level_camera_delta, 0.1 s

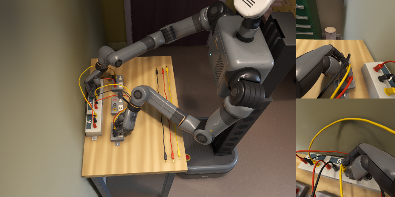R -260 1108 734, 18 75 -64, -98 20 -4, 0, tips 3 38 121, 24 52 124, 6 45 64, -14 43 57. L -142 1132 556, -67 75 2, -19 -20 96, 0, tips 12 -38 123, 24 -57 124, 6 -45 64, -14 -42 57. Base. Camera 1187, 1 84 54, 100 -1 0

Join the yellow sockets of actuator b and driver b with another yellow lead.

R499501499500500500500t501497500i500501499m500500500r500500500 L499505499500500499501t505503500i500498500m500501507r500502507 B500500500
